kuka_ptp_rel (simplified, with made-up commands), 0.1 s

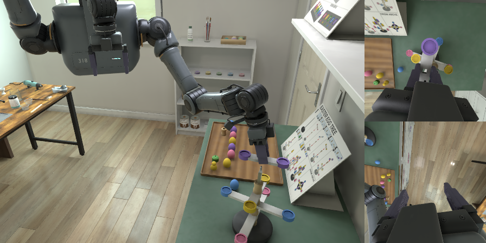R joints 149 3 -108 112 -50 49 -153, 316 55 522, 0 0 -100, 0 -100 0, 94. L joints 34 22 8 81 10 -106 31, 587 519 289, 14 23 -96, 85 -52 0, 27. Torso joints 687. Base. Camera 1252 145 816, -87 14 -48, 17 99 -1

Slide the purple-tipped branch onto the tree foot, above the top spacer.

L: PTP_REL {A1 1.11, A2 -0.73, A3 0.25, A4 -0.75, A5 -0.83, A6 0.46, A7 -1.37}
L: GRIP(13.4)
